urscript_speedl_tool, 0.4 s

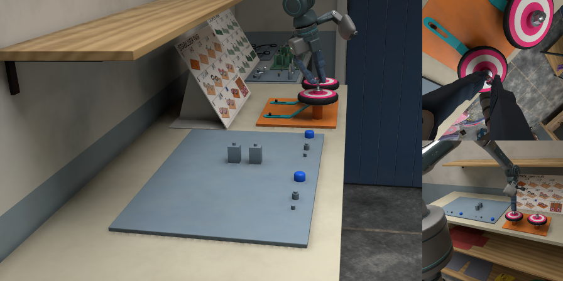R 317 400 1611, 28 96 5, 94 -28 20, 15. Base. Camera 536, -2 34 94, 100 5 0

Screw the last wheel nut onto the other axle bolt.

speedl(in_tool([-0.001, -0.003, 0.017, 0.00, 0.00, 0.00]), a=5)
rq_move(254)
set_base([0.000, 0.000, 0.000])
